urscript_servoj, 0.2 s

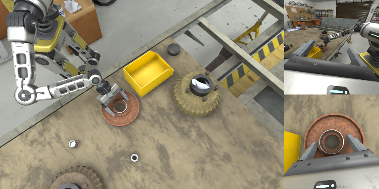R joints 7 60 -20 111 -153 72 65, 458 -419 26, 52 -30 -80, -52 -85 -2, 98. L joints 53 33 -23 90 -48 85 -62, 434 96 364, -25 -97 -7, -95 26 -18, 110. Torso joints 415. Camera 605 -778 969, -4 42 -91, 99 11 1
servoj([0.1268, 1.0558, -0.3483, 1.9386, -2.6773, 1.2569, 1.1312]) # right
rq_move(28) # right
servoj([0.9318, 0.5745, -0.3957, 1.5630, -0.8464, 1.4879, -1.0868]) # left
rq_move(0) # left
set_torso([0.415])

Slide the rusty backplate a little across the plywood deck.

servoj([0.0884, 1.0825, -0.3303, 1.9690, -2.6718, 1.2543, 1.1513]) # right
rq_move(52) # right
servoj([0.9311, 0.5752, -0.3951, 1.5647, -0.8462, 1.4873, -1.0864]) # left
